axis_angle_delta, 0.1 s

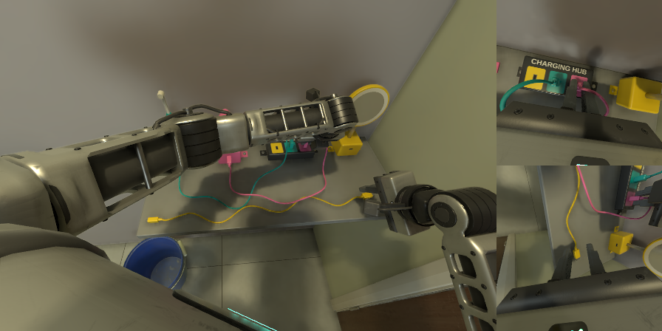R 441 -153 71, 51 27 -82, 62 54 57, 28. L 587 19 59, 46 21 -86, 42 -91 0, 10. Base. Camera 107 27 513, 58 21 -79, 35 -94 0

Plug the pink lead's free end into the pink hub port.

right position: 0.2 0.0 -0.1; rotation: 0.13 0.99 0.00 0.2
left position: 0.1 0.0 -0.1; rotation: -0.57 0.82 -0.07 1.0; gripper: 0.0
base: 0.0 0.0 0.0
